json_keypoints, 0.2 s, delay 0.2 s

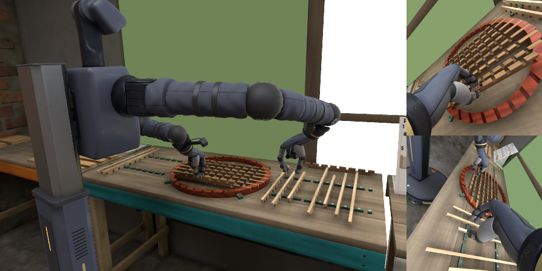R 450 -499 915, 0 0 -100, 0 100 0, 24, tips 15 27 124, 23 67 126, 6 67 126, -10 40 66, -21 39 59. L 378 -134 837, 2 -1 -100, -98 -18 -2, 7, tips 15 -36 124, 24 -58 126, 7 -58 125, -9 -40 61, -20 -38 55. Base. Camera -452 -877 1269, 74 63 -23, 64 -77 -4
{"right": {"points": [449.8, -499.0, 1034.9, 449.7, -521.3, 914.9, 449.7, -476.9, 914.9], "thumb": [14.7, 27.1, 124.5], "index": [23.1, 66.6, 125.7], "middle": [5.9, 66.5, 125.7], "ring": [-10.1, 40.3, 65.7], "little": [-21.2, 38.6, 59.3]}, "left": {"points": [376.1, -132.5, 956.9, 365.1, -136.7, 836.7, 391.5, -131.9, 837.1], "thumb": [14.8, -36.1, 124.1], "index": [24.3, -57.8, 125.5], "middle": [7.0, -58.1, 125.2], "ring": [-9.5, -40.1, 60.9], "little": [-20.3, -38.3, 54.8]}, "base": [0.0, 0.0, 0.000]}

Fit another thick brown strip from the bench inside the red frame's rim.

{"right": {"points": [449.5, -499.1, 1034.8, 449.5, -521.5, 914.9, 449.5, -476.7, 914.8], "thumb": [14.7, 26.9, 124.9], "index": [23.2, 66.4, 125.9], "middle": [5.8, 66.9, 126.2], "ring": [-10.4, 40.4, 65.2], "little": [-20.5, 38.8, 58.6]}, "left": {"points": [372.0, -134.7, 948.7, 368.5, -137.0, 828.4, 388.1, -133.3, 829.4], "thumb": [16.6, -53.9, 117.2], "index": [22.5, -49.3, 122.6], "middle": [6.1, -49.2, 121.3], "ring": [-9.7, -40.4, 60.8], "little": [-20.2, -38.4, 54.9]}, "base": [0.1, 0.0, 0.000]}
